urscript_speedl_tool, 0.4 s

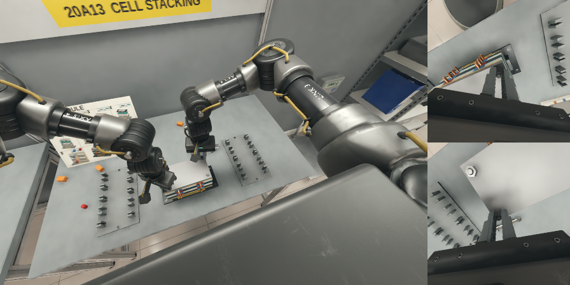R -51 584 346, -1 100 1, -100 0 -7, 12. L -187 582 211, 0 100 0, -94 0 33, 12. Base. Camera 1603, 0 81 59, 100 0 0

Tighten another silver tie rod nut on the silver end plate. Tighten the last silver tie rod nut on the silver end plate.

speedl(in_tool([0.000, 0.001, 0.000, 0.02, -0.01, 2.03]), a=5) # right
rq_move(255) # right
speedl(in_tool([0.000, 0.000, 0.000, 0.01, -0.01, 2.02]), a=5) # left
rq_move(255) # left
set_base([0.000, 0.000, 0.000])
